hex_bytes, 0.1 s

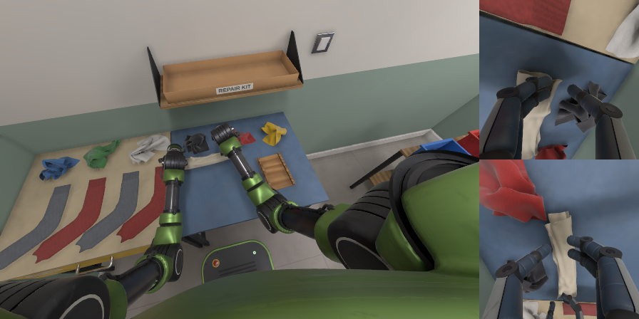R -85 736 520, -2 100 9, 24 9 -97, 25, tips 0 -21 145, 12 20 146, -12 20 146. L -307 781 491, -9 93 36, -39 -37 85, 25, tips 0 22 145, 12 -20 147, -12 -20 147. Base. Camera 1604, 0 85 52, 100 0 0

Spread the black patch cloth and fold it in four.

7CD7DC801800800800C948007E78018008128038008188017F782E7E981F80B802C958008127FE8007EA7FF8007E57FF800800800
